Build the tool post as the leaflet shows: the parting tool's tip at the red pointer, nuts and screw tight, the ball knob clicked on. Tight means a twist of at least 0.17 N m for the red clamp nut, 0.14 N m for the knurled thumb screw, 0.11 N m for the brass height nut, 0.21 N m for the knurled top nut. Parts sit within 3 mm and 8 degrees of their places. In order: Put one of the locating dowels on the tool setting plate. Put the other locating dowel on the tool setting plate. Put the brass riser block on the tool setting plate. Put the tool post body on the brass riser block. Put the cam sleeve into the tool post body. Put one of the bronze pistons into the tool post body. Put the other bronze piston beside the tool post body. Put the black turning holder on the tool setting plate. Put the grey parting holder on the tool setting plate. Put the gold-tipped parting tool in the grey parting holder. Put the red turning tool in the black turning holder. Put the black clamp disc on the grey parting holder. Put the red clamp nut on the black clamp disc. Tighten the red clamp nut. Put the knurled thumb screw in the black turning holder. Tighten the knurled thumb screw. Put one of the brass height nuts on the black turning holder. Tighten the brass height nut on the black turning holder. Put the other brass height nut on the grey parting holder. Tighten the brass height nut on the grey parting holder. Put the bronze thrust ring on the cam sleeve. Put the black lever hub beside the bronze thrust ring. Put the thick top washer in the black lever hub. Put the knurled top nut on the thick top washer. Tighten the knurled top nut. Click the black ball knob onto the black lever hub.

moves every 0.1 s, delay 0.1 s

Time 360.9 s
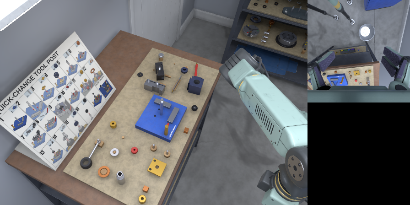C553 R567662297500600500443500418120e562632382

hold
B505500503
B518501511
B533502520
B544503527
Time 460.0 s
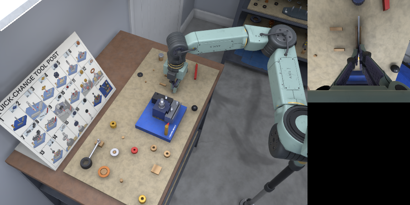C553 R524715436504600506590499455002e612653436

hold
R500493500
R500484500
R500473497
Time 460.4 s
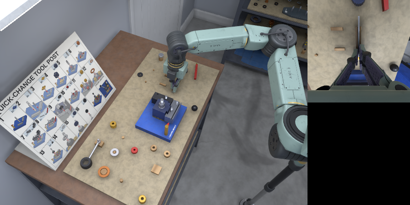C553 R524713436504600506590499456002e612652436

R499466492
R498467479499500500500
R497473466
R495477457498500501500
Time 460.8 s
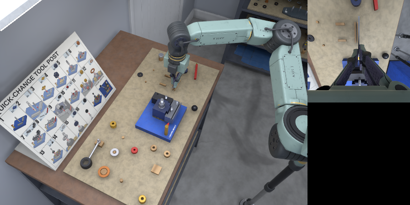C553 R523698427503600505590499455002e611644433

R495479452e489489495
R496480452498500500500
R495480451497500500500e482496497
R495480451497500501500e479502500
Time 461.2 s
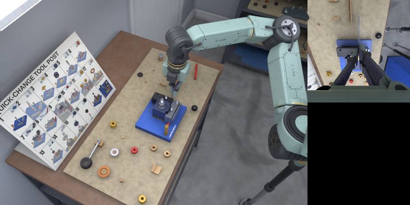C553 R521690409502600503590499455002e607640431

R496484456e480499498
R496492463498500500500e484495496
R497503473498500500500
R498514485
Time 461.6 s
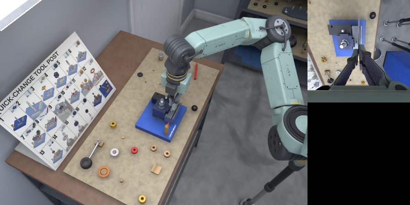C553 R519684391501600501590499455002e598638430

R500522494
R500522499
R500517500
R500510500
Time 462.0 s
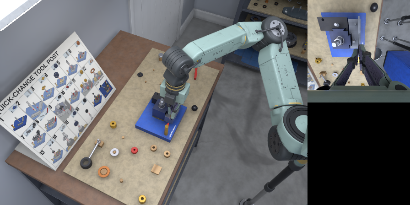C553 R518693388501600500589499455002e597640431

R500504500
hold
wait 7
R500501500
R500502500499499499500
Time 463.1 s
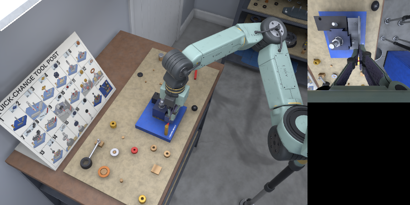C553 R518695388501600500590499455002e597641431

R500503500
R500503500
R501503500
R500503500
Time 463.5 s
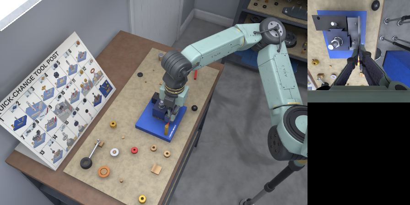C553 R518696388502600499590498456002e596642432

R500502500
hold
hold
hold
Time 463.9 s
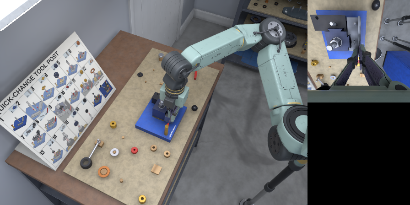C553 R518697388502600499590498456002e596643432

R500501500
R500503500
R500505500
R500506500
R500505500
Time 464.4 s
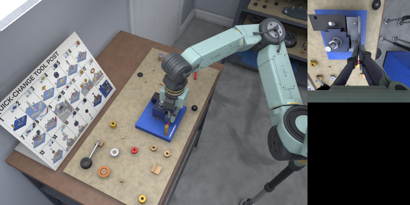C553 R518698388502600499590498456002e596643432

R500503500
R500502500
hold
hold
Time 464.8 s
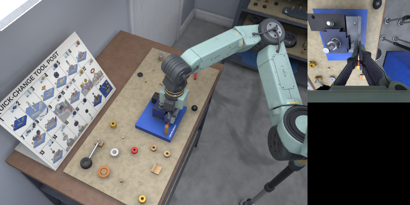C553 R518700388502600499590498456002e596644432

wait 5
R500501500500500500510
R500501500500500500507
hold
hold
hold
